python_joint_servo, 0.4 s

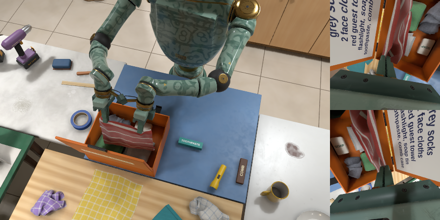R joints 63 21 -42 83 77 -111 -25, 624 -155 281, 45 12 -89, 88 10 46, 2. L joints 75 3 -68 70 75 -105 7, 608 -5 266, 47 -2 -88, -88 -10 -46, 2. Torso joints 410. Base. Camera 1025 304 1368, -43 -20 -88, -38 92 -2
right.servo_j([1.092, 0.363, -0.734, 1.444, 1.343, -1.931, -0.429])
right.gripper.move(0.002)
left.servo_j([1.317, 0.057, -1.181, 1.217, 1.302, -1.833, 0.117])
left.gripper.move(0.002)
torso.move(0.410)
base.move(0.000, 0.000, 0.000)

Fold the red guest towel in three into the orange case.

right.servo_j([1.109, 0.385, -0.723, 1.494, 1.448, -2.046, -0.347])
left.servo_j([1.341, 0.053, -1.161, 1.257, 1.398, -1.934, 0.186])
